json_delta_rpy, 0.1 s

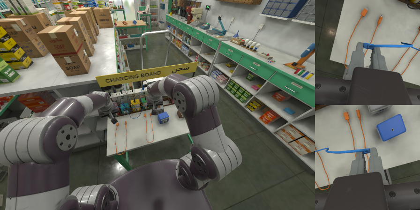R 471 -130 235, 30 -5 -95, -14 -99 0, 12. L 476 140 238, 31 4 -95, 15 -99 0, 16. Base. Camera 18 -16 778, 64 -19 -74, -28 -96 0

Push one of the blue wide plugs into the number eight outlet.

{"right": {"position": {"x": -0.3, "y": -0.6, "z": -0.1}, "grip": 0.00}, "left": {"position": {"x": -0.2, "y": -0.8, "z": 0.2}, "grip": 0.00}, "base": {"forward": 2.4, "left": -15.4, "turn_left": 0.0}}
